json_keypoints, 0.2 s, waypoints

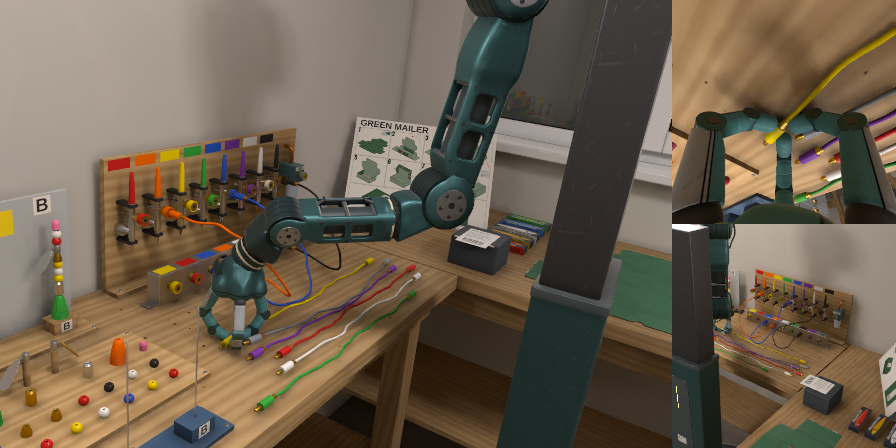R 379 234 850, -2 8 -100, -98 -18 0, 15, tips 0 -18 137, 13 7 137, -13 7 137. Base. Camera -167 1000 1403, 42 -85 -32, -88 -47 10
{"arm": {"points": [380.8, 224.8, 969.8, 396.0, 237.2, 850.2, 361.7, 231.0, 850.2], "thumb": [0.0, -17.6, 137.0], "index": [12.9, 7.5, 137.0], "middle": [-12.6, 7.3, 137.1]}, "base": [0.0, 0.0, 0.000]}

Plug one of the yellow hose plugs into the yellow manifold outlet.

{"arm": {"points": [380.9, 224.9, 969.3, 395.2, 237.0, 849.7, 362.6, 231.1, 849.8], "thumb": [0.0, -18.4, 136.6], "index": [9.9, 5.8, 136.5], "middle": [-12.7, 7.4, 135.9]}, "base": [0.2, 0.0, 0.000]}
